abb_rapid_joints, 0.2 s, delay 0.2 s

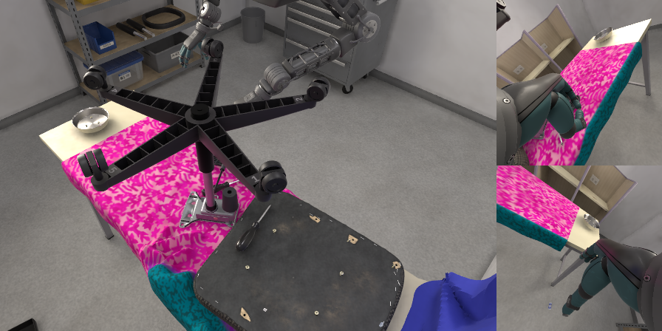R joints -66 56 -13 134 -37 -43 83, 161 -282 136, 0 0 -100, 100 0 0, 96, tips 15 -12 123, 21 106 124, 4 106 125, -13 107 122. L joints -53 12 -1 130 21 -36 -21, 245 209 140, 9 -4 -100, -93 35 -10, 0, tips 18 -35 106, 19 -52 108, 6 -44 64, -10 -42 57. Torso joints 537. Base. Camera 863 1109 1023, -41 -57 -71, -81 58 0
T_ROB_R: MoveAbsJ [-65.7,56.4,-13.3,133.7,-37.1,-42.5,83.2], vmax, fine, tool0;
T_ROB_R: g_MoveTo 96.0;
T_ROB_R: Set_thumb [15.0,-12.1,123.0];
T_ROB_R: Set_index [21.1,105.7,124.2];
T_ROB_R: Set_middle [4.0,106.4,125.3];
T_ROB_R: Set_ring [-12.5,106.7,121.6];
T_ROB_L: MoveAbsJ [-53.0,11.7,-0.8,130.4,21.4,-36.0,-20.8], vmax, fine, tool0;
T_ROB_L: g_MoveTo 0.0;
T_ROB_L: Set_thumb [17.6,-34.7,106.3];
T_ROB_L: Set_index [19.0,-52.3,108.3];
T_ROB_L: Set_middle [6.3,-44.3,64.0];
T_ROB_L: Set_ring [-10.0,-42.1,57.4];
Set_torso [536.7];
Set_base [0.0,0.0,0.0];

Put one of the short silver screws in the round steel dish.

T_ROB_R: MoveAbsJ [-65.6,56.4,-13.3,133.7,-37.0,-42.5,83.2], vmax, fine, tool0;
T_ROB_R: Set_thumb [14.9,-12.0,123.1];
T_ROB_R: Set_index [21.1,105.6,124.3];
T_ROB_R: Set_middle [3.9,106.3,125.3];
T_ROB_R: Set_ring [-12.6,106.7,121.6];
T_ROB_L: MoveAbsJ [-52.9,11.7,-0.8,130.4,21.4,-36.0,-20.8], vmax, fine, tool0;
T_ROB_L: Set_thumb [18.0,-38.8,104.1];
T_ROB_L: Set_index [19.7,-48.1,106.1];
T_ROB_L: Set_middle [6.3,-43.9,64.7];
T_ROB_L: Set_ring [-10.0,-41.7,57.6];
Set_base [21.3,-127.5,-0.1];
